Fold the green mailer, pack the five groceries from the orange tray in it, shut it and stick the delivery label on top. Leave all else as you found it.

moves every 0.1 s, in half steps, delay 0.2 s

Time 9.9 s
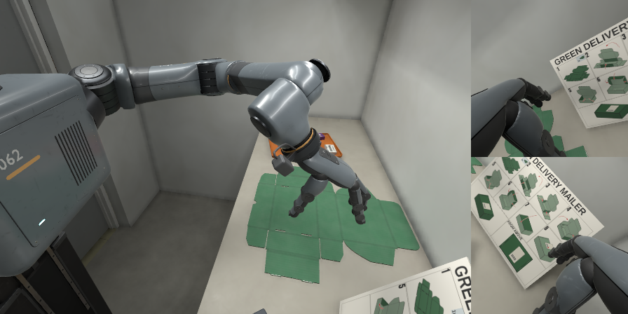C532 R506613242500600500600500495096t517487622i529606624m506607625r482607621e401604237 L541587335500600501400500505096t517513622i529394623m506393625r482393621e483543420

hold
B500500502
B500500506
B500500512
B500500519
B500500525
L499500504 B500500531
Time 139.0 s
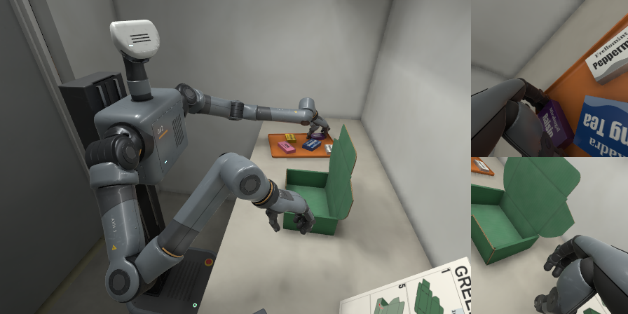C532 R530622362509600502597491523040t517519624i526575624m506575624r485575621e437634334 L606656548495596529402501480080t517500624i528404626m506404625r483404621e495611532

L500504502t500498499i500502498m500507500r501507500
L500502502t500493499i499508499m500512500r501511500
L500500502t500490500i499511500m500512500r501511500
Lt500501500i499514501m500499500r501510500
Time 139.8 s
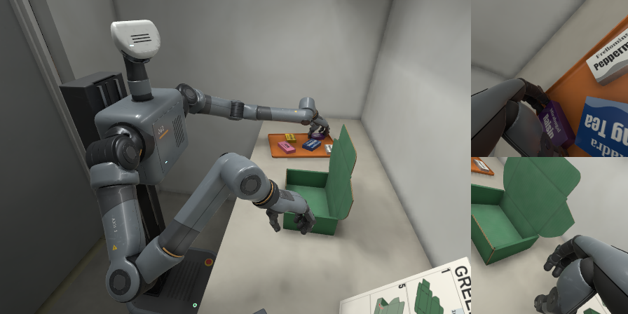C532 R530622361508600502597491523040t517519624i526575624m506575624r485575621e437634334 L606655548495596529402500480068t517496624i527413625m506410625r484420621e495611532

L475426454500506500500t501480499i500502500m500505499
L462448430500508500500t501485500i500507500r500498500
L453470412500510500500t501485499i499511500m500508500r500501500e474508522
L448482401500512500500e475510518
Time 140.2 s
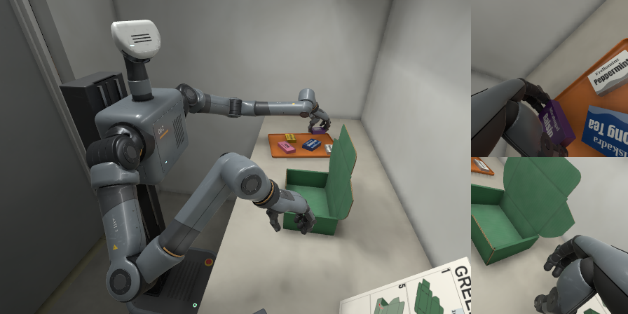C532 R530622362508600502597491523040t517519624i526575624m506575624r485575621e437634334 L602642541496596529401500484065t517492623i527410625m506410624r484417621e493609536

L445488395500512502500e482514509
L446488393500512502500
L446488393500512502500
L444488392498512502500
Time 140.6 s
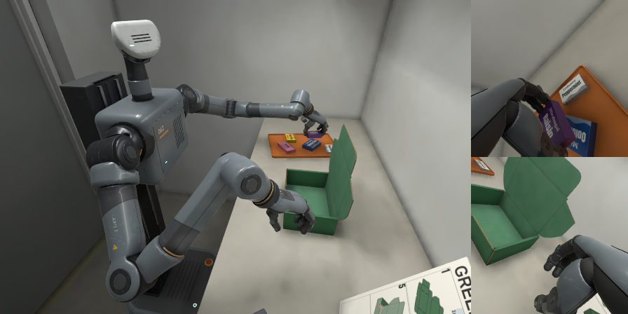C532 R530623362508600502597491523040t517519624i526575624m506575624r485575621e437634334 L591638519499595530400501492065t517493623i527411625m506411625r484418621e487612540

L444488392498512502500
L446486393500512502500
L448488393500514502500
L450488391500514502500e523508469
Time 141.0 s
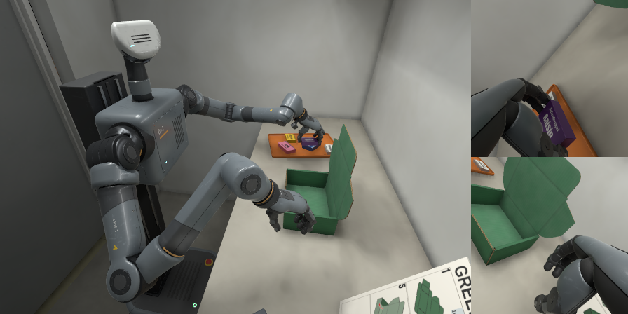C532 R530622362508600502597491523040t517519624i526575624m506575624r485575621e437634334 L579636496501596529400501502065t517493623i527412625m506411625r484418621e487616538

L456490390500510502500
L463490387500510500500
L471492386500510500500
L475494383500510502500
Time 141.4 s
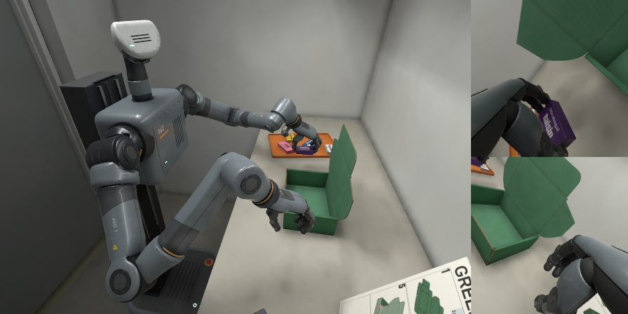C532 R530622362508600502597491523040t517519624i526575624m506575624r485575621e437634334 L568633472503596529401500511065t517493623i527412625m506411625r484418621e492618531

L481496384498508502500
L485500386498508500500
L489514411500506500500
L491534438500504500500e510502463
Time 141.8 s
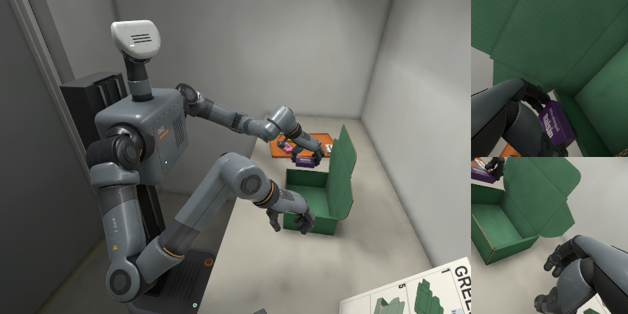C532 R531622362508600502597491523040t517519624i526575624m506575624r485575621e437634334 L563632446505596529401500517065t517493623i527412625m506411625r484418621e500620515

L496554471
L499568494498502500500
L500574502
R500500500 L500570502
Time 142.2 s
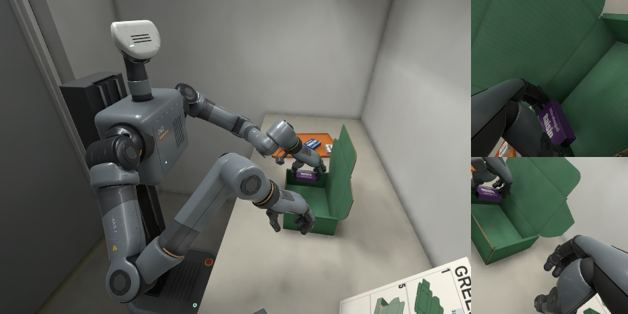C532 R530622361508600502597491523040t517519624i526575624m506575624r485575621e437634334 L562641435506596529402500520065t517493623i527412625m506411625r484418621e503621506

L500556500
L500538500
L500518500
hold
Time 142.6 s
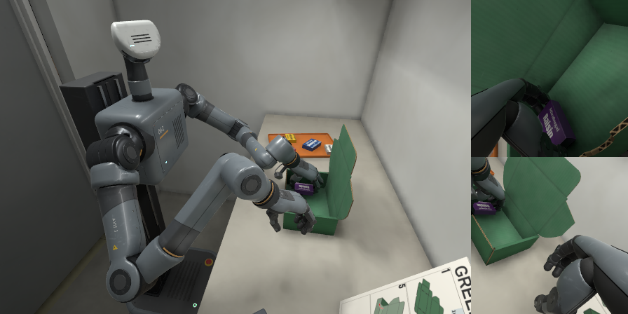C532 R531622361508600502597491523040t517519624i526575624m506575624r485575621e437634334 L562655435506596529402500520065t517493623i527412625m506411625r484418621e498626507

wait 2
Lt501488500i499507500m500505500
Lt500496500i500502500m500502500
Lt500501500i500499500m500499500r500499500
Lt500501500r500498500
Lt500501500i500498500m500498500r500497500
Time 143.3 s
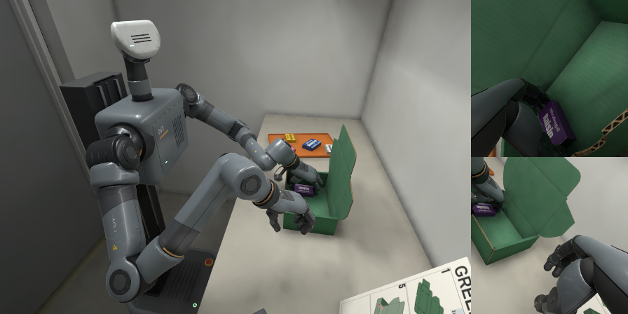C532 R530622362508600502597491523040t517519624i526575624m506575624r485575621e437634334 L562656435506596528402500520066t517493624i527411625m506411624r484418621e498626507

Lt500502500i500497500m500497500r500497500
Lt500507500i501493500m500494500r499493500
Lt500512500i501487500m500490500r499485500
Lt501515498i502482497m500486500r498481500
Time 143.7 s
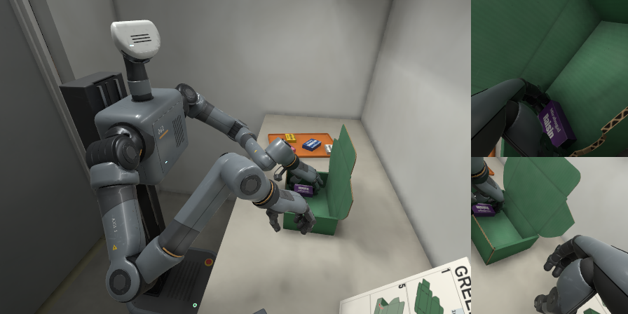C532 R530622362508600502597491523040t517519624i526575624m506575624r485575621e437634334 L562656435506596528402500520071t516496623i528410625m506408624r484414621e498626507

Lt501510498i501486496m500490500
Li500496499m500495500
Lt500502500i500502501
hold
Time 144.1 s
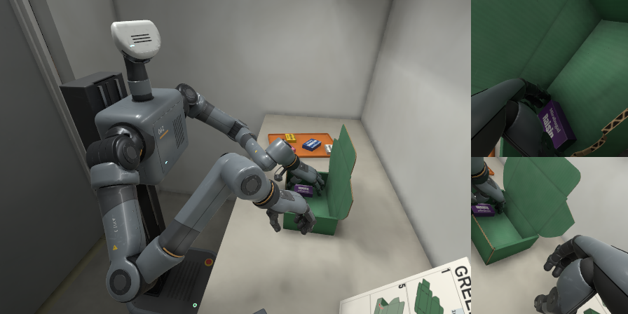C532 R531623362508600502597491523040t517519624i526575624m506575624r485575621e437634334 L562656435506596528402500520096t517511622i529391622m506394625r482395621e498626507

hold
hold
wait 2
L500496500
L500484500
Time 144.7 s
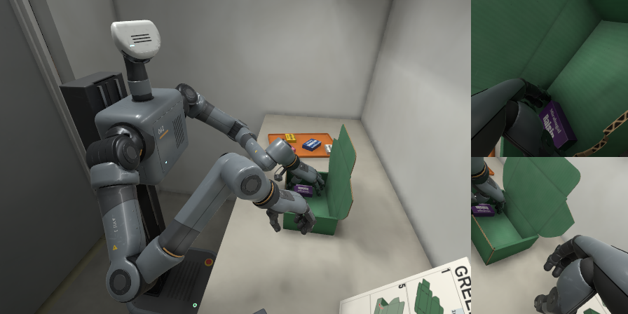C532 R531622361508600502597491523040t517519624i526575624m506575624r485575621e437634334 L562656435506596528402500520096t517512622i529394623m506394625r482394621e498626507

L500444500
L500408502e525468496
L500400510500498500500
L502414525500494500500
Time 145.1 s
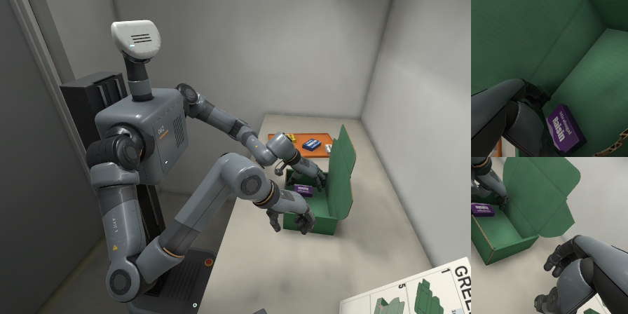C532 R531622362508600502597491523040t517519624i526575624m506575624r485575621e437634334 L562648435506596528402500520096t517512622i529394623m506394625r482394621e499625507

L506446554496488499500
L511474585494482499500
L515494603494478499500
L514502609494476497500
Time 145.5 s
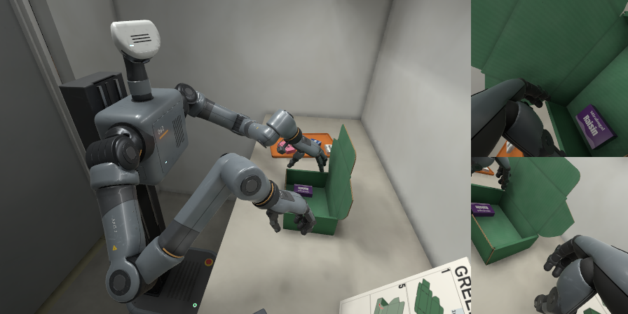C532 R531623361508600502597491523040t517519624i526575624m506575624r485575621e437634334 L563632443505596527401501514096t517512622i529394623m506394625r482394621e502620509

L518506608492474497500e464502563
L525510605492472497500
L531512604492470499500
L537516603492470499500
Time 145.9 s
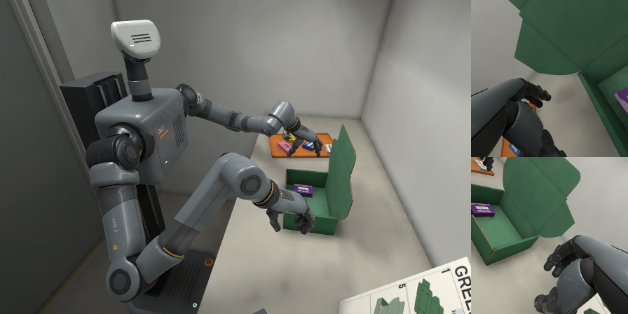C532 R531622362508600502597491523040t517519624i526575624m506575624r485575621e437634334 L567633467502598521400503495096t517512622i529394623m506394625r482394621e495621523

L543518602490468497500
L546520598490466497500
L546520598490464497500e491494517
L548520598490464497500e496490514
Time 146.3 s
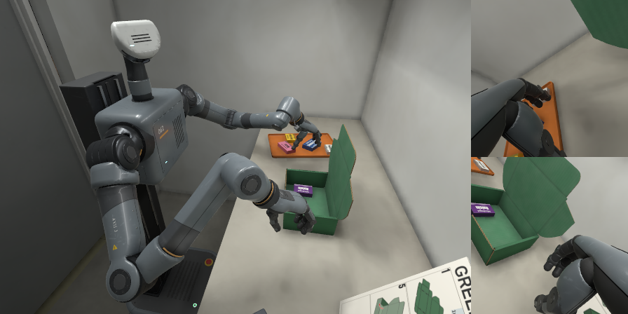C532 R531622362508600502597491523040t517519624i526575624m506575624r485575621e437634334 L575636490499599514404503471096t517512622i529394623m506394625r482394621e489622531

L548520598491466495500
L548520598491466495500
L548520598490464497500
L545518592490466497500
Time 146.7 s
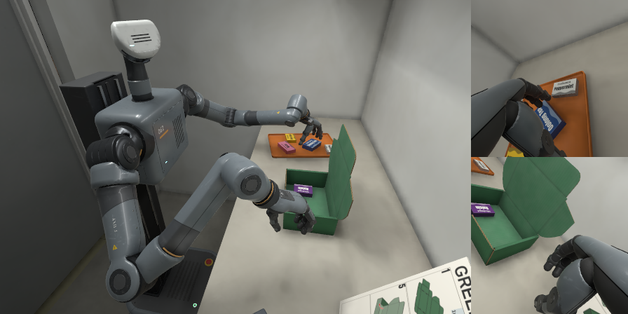C532 R531622362508600502597491523040t517519624i526575624m506575624r485575621e437634334 L586641511498600506416502446096t517512622i529394623m506394625r482394621e487620533

L528512555494480497500
L508504515
hold
L498498498502500498500
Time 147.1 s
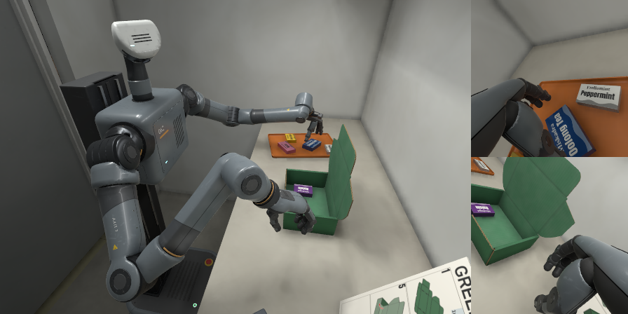C532 R531623362508600502597491523040t517519624i526575624m506575624r485575621e437634334 L594644527499600499428499431096t517512622i529394623m506394625r482394621e490619532

hold
L500504498
L501524496
L501542494500498500500
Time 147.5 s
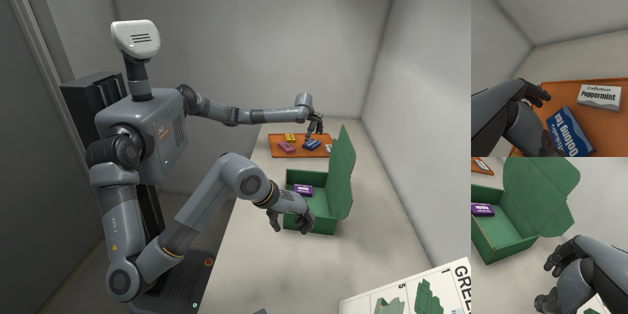C532 R531622362508600502597491523040t517519624i526575624m506575624r485575621e437634334 L594644526500600500428500431096t517512622i529394623m506394625r482394621e490619532

L501548496
L500542498500498500500
L500536498
L500526500e496502501
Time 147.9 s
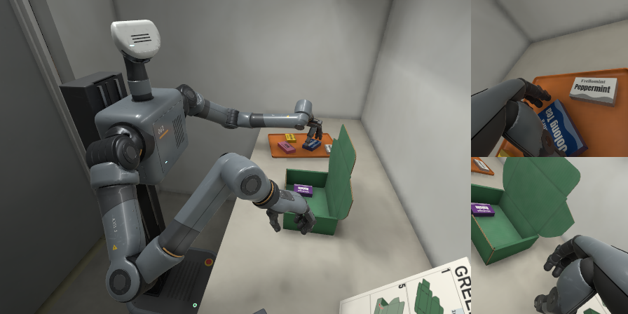C532 R531622361508600502597491523040t517519624i526575624m506575624r485575621e437634334 L594653526500600500429500430096t517512622i529394623m506394625r482394621e489621531

L500512500
hold
hold
L500502500t500498500i499507501m500503500r500502500
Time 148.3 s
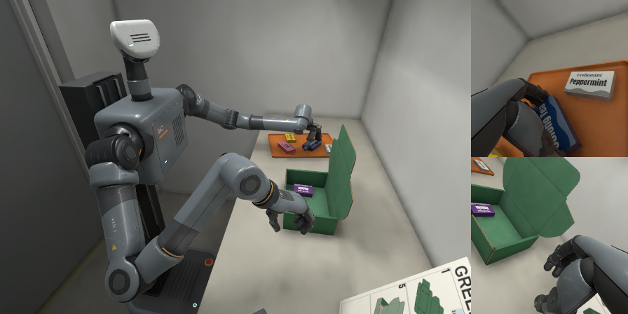C532 R530622361509600502597491523040t517519624i526575624m506575624r485575621e437634334 L594656525500600501429501430096t517512622i529394623m506394624r482394621e489622530

L500500500t500492501i499512501m500509500r501508500
L500498500t500490501i499515501m500513500r501511500
Li499506500m500513500r501511500
Lt500498501i500498501m500513501r501511500
L498492498t500492501i500506501m500499500r500499500
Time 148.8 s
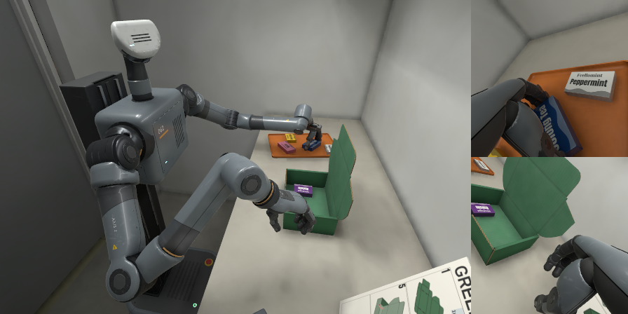C532 R531623362508600502597491523040t517519624i526575624m506575624r485575621e437634334 L594656525500600500429500430089t517507623i528404624m506400624r483402621e489622530

L495458491500502500500t499485502i499510501m500499500r500500499
L491422480500506500500t500477502i499511500m500499500r500500499
L476422456500512500500t500481502m500503500r500502500
L464446434500520500500t501482502r500504501
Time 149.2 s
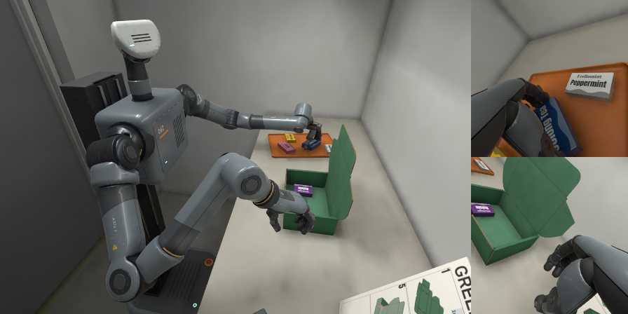C532 R531623362508600502597491523040t517519624i526575624m506575624r485575621e437634334 L593653525500600500428500430086t517506623i528404625m506403624r483404621e489621531

L454466414500526500500t502483502r500505501e489508508
L450476403500528502500r500504501e489510504
L447480399500528502500
L445480395500530502500
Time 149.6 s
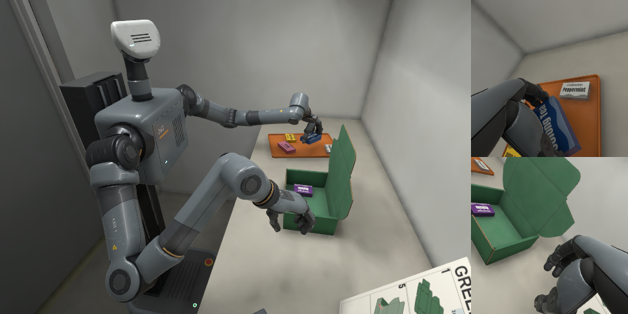C532 R531623362508600502597491523040t517519624i526575624m506575624r485575621e437634334 L586640511501600500419501441085t516504623i528404624m506402624r483404621e488621533

L447482395500530502500
L449484395500530502500
L453484394498528500500e514506476
L460486391498526500500e521504469
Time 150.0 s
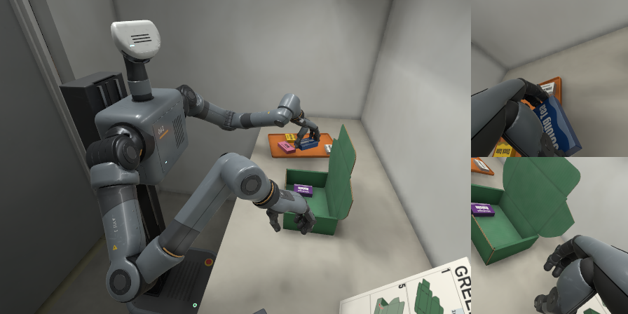C532 R530622361508600502597491523040t517519624i526575624m506575624r485575621e437634334 L574636488500600501408500460085t517504623i528404624m506402624r483404621e487624530

L466490390500526502500e527504458
L472494389500524502500e530502450
L477496385498522500500e533498444
L481496386498520500500
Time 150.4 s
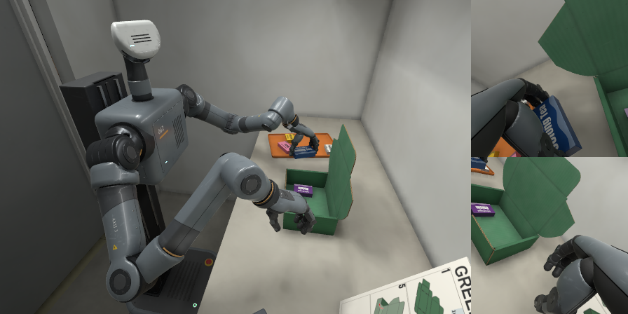C532 R530622362508600502597491523040t517519624i526575624m506575624r485575621e437634334 L565633465500600501402500480085t517504623i528404624m506402624r483404621e491626523

L483496386500520500500
L483498386500522500500
L481498384498522500500
L481498384498520500500
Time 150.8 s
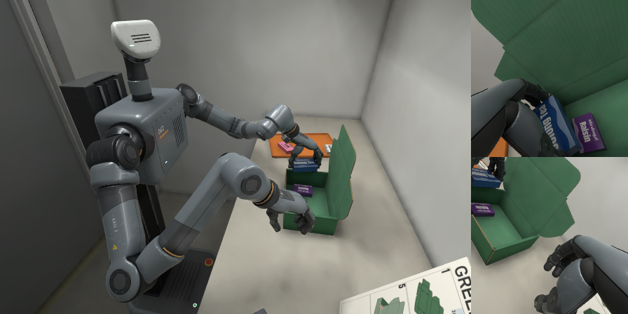C532 R531622362508600502597491523040t517519624i526575624m506575624r485575621e437634334 L561632439500600501400500495085t517504623i528404624m506402624r483404621e498625510

L483498388500520500500e522482433
L484504394500520500500e518480436
L488520419498516500500e505492454
L491540450498510500500
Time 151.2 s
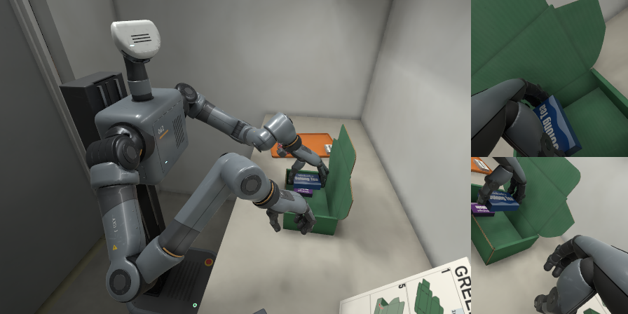C532 R531623361508600502597491523040t517519624i526575624m506575624r485575621e437634334 L557632414500600501401500512085t517504623i528404624m506402624r483404621e503622494

L495558479
L499568496t501484502i499512502r500503500
L502572502
L500570502
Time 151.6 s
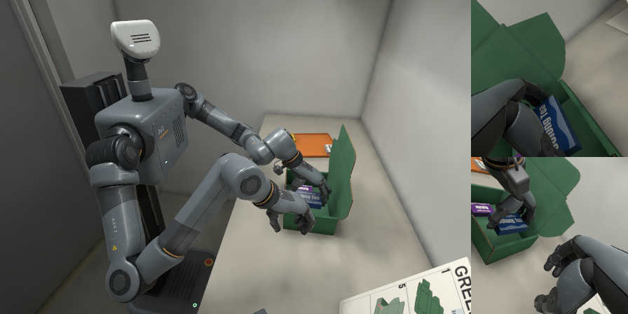C532 R530622361508600502597491523040t517519624i526575624m506575624r485575621e437634334 L555640401500600501402500520085t517504623i528404624m506402624r483404621e503622487

L500554500
L500538500
L500518502
hold
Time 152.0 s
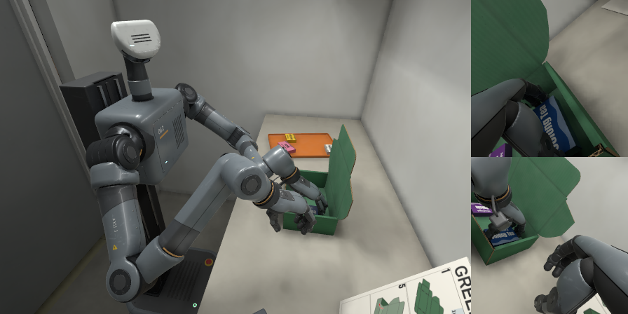C532 R531622361508600502597491523040t517519624i526575624m506575624r485575621e437634334 L555654401500600501402500520085t517505623i528404625m506403624r483404621e499627489

hold
L500500500t500487502i499509501m500502500r500502500
Lt500496501i500503500m500501500r500501500
Lt500501500i500499500m500499500r500499500
Lt500501500m500498500r500499500
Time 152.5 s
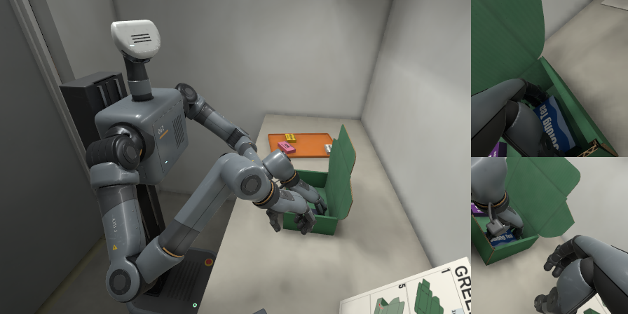C532 R531622361508600502597491523040t517519624i526575624m506575624r485575621e437634334 L555657401500600500402500520086t517506623i528404625m506403624r483404621e499628489

Lt500501500i500498500m500498500r500498500
Lt500501500i500498500m500497500r500497500
Lt500503500i500496500m500496500r499494500
Lm500497500
Lt501500500r500497500
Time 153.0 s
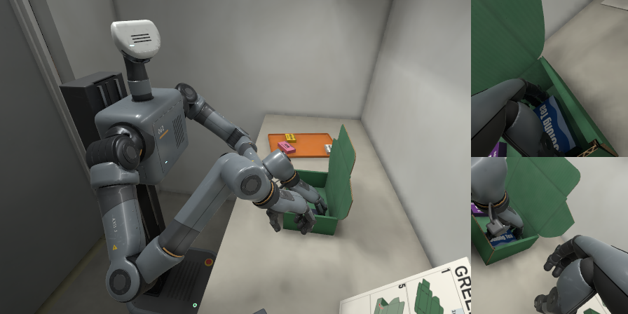C532 R531622362508600502597491523040t517519624i526575624m506575624r485575621e437634334 L555657401500600500402500520091t516508623i528401624m506400624r483402621e499628489

hold
hold
L500494500
L500482500
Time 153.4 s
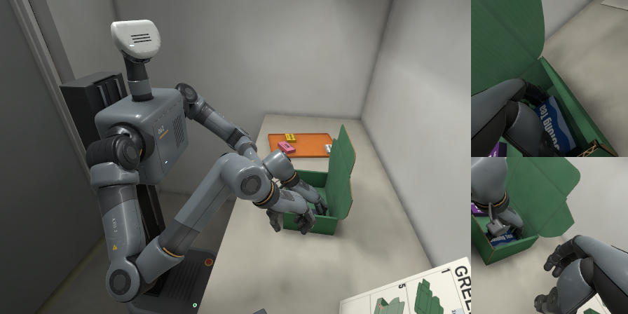C532 R531622361508600502597491523040t517519624i526575624m506575624r485575621e437634334 L555657401500600500402500520095t517509623i529398624m506397624r482397621e499628489

L500444500e516480498
L500404502e525466494
L500394512e525466496
L502410529
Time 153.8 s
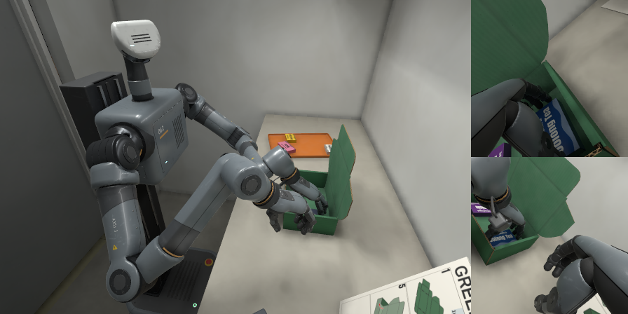C532 R531623361508600502597491523040t517519624i526575624m506575624r485575621e437634334 L555651401500600500402500520095t517509623i529398624m506397624r482397621e500626489

L507444562
L510478593500498502500
L511496611500496502500
L513500615
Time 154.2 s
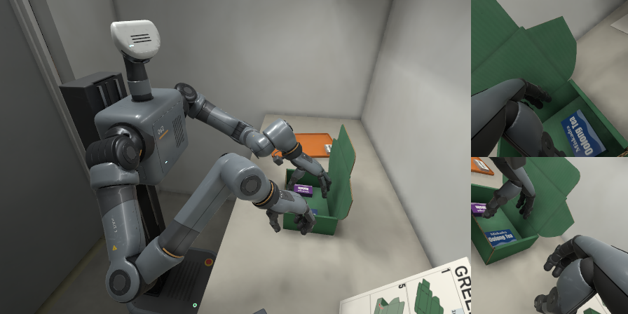C532 R530623361508600502597491523040t517519624i526575624m506575624r485575621e437634334 L555632408501600500402500520095t517509623i529398624m506397624r482397621e504621492

L513502617500498500500e470506591
L511502615
L511502615502496500500
L513502617
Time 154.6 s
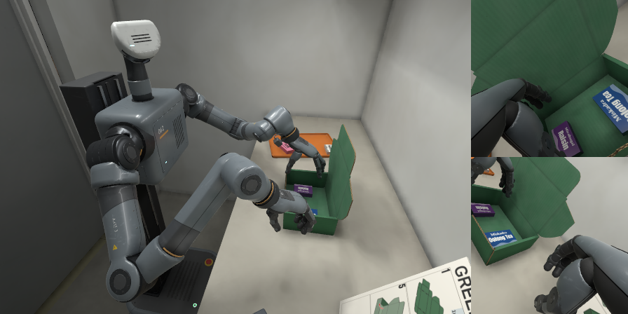C532 R531622362508600502597491523040t517519624i526575624m506575624r485575621e437634334 L558632433500600499402500518095t517509623i529398624m506397624r482397621e498625511

L513504615
L513508615500498500500
L513510617500496500500
L511512615
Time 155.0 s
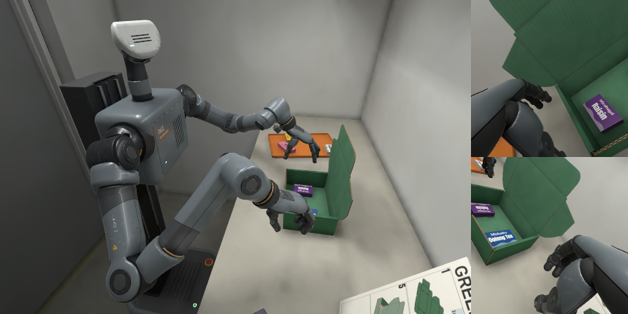C532 R531622362508600502597491523040t517519624i526575624m506575624r485575621e437634334 L561633459500600500401500516095t517509623i529398624m506397624r482397621e488625528

L511514615502496500500
L511516615
L513518615500498500500
L513518615500496500500e452486535
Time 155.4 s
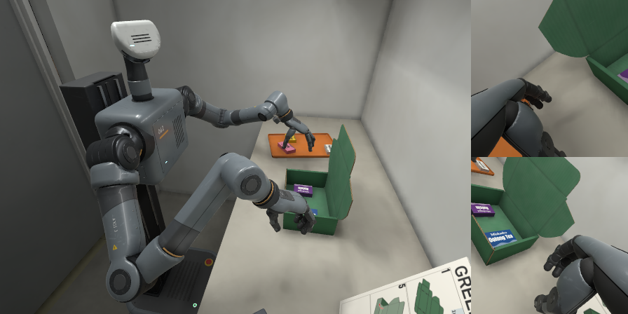C532 R531622362508600502597491523040t517519624i526575624m506575624r485575621e437634334 L564635484500600500401500514095t517509623i529398624m506397624r482397621e475624541

L511516613
L511516613
L511518613500498500500
L511518615500496500500
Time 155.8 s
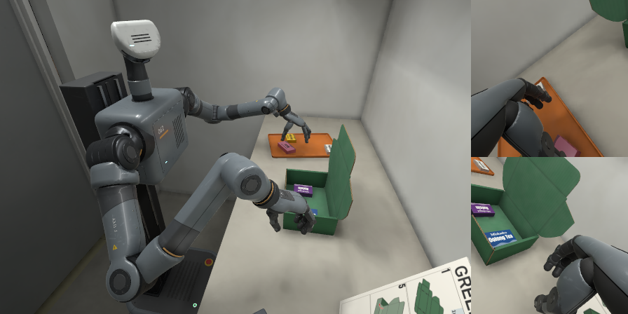C532 R531622362508600502597491523040t517519624i526575624m506575624r485575621e437634334 L566639510500600500401500512095t517509623i529398624m506397624r482397621e465621549

L511518615
L510516605502496500500
L506508566
hold
